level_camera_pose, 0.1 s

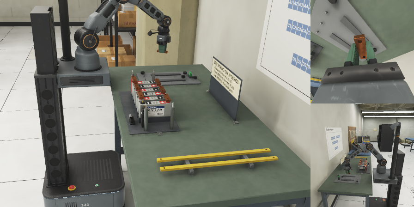R 69 574 2040, 0 100 -1, 36 1 93, 21. Base. Camera 739, 2 42 91, 100 -4 0
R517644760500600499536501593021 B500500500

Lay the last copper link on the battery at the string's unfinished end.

R517644760500600499536501593000 B498500499
